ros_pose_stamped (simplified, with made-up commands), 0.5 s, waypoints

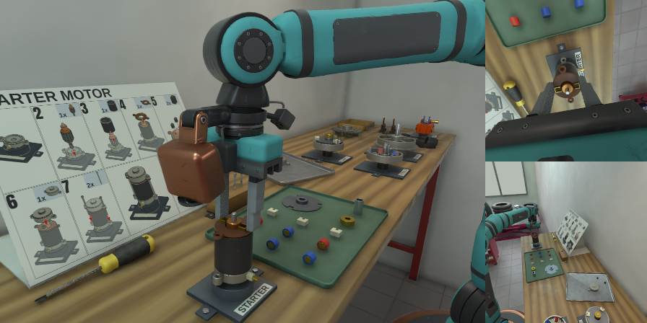R 548 416 124, 0 1 -100, -96 27 0, 46. Camera 387 825 339, 34 -90 -29, -93 -36 3
pose: {position: {x: 0.5478, y: 0.4157, z: 0.1243}, orientation: {x: -0.605, y: 0.796, z: 0.004, w: 0.003}}
gripper: {position: 0.0459}

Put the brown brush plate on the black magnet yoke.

pose: {position: {x: 0.5484, y: 0.4160, z: 0.1225}, orientation: {x: -0.605, y: 0.796, z: 0.004, w: 0.003}}
gripper: {position: 0.0609}
